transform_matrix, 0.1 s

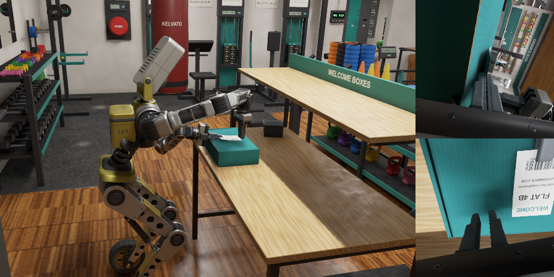R 510 -44 125, 0 0 -100, -14 99 0, 15. L 423 48 94, 98 0 -19, 19 0 98, 0. Base. Camera -114 -1794 750, 24 91 -33, 97 -24 2
right matrix: -0.990 -0.139 -0.004 0.510 -0.139 0.990 -0.001 -0.044 0.004 -0.001 -1.000 0.125; gripper: 0.015
left matrix: 0.005 0.187 0.982 0.423 1.000 0.000 -0.005 0.048 -0.001 0.982 -0.187 0.094; gripper: 0.000
base: 0.000 0.000 0.000

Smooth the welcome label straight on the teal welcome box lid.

right matrix: -0.998 -0.070 0.004 0.511 -0.070 0.998 0.000 -0.005 -0.004 0.000 -1.000 0.120
